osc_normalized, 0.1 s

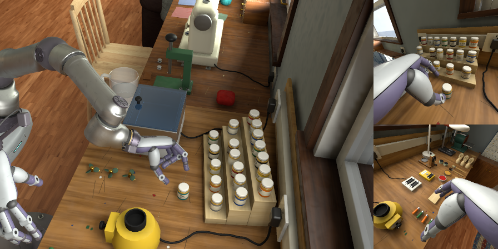R 507 -303 221, 28 28 -92, 40 -90 -15, 106, tips 16 -12 136, 28 115 137, 5 116 138, -18 116 134. L 734 8 79, 54 -18 -82, -55 -82 -18, 28, tips 17 -16 137, 26 -85 139, 6 -36 98, -11 -31 88. Camera 901 -692 907, -15 73 -66, 96 26 7

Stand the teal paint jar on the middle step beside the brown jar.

[0.000, 0.000, 0.000, 0.000, 0.000, 0.000, -1.00, 0.000, 0.000, 0.000, 0.000, 0.000, 0.000, 0.000, 0.000, 0.000, 0.000, 0.000, 0.000, 0.039, -0.011, -0.057, 0.000, 0.000, 0.000, 0.47, 0.000, 0.000, 0.000, 0.000, 0.000, 0.000, 0.000, 0.000, 0.000, 0.000, 0.000, 0.000]
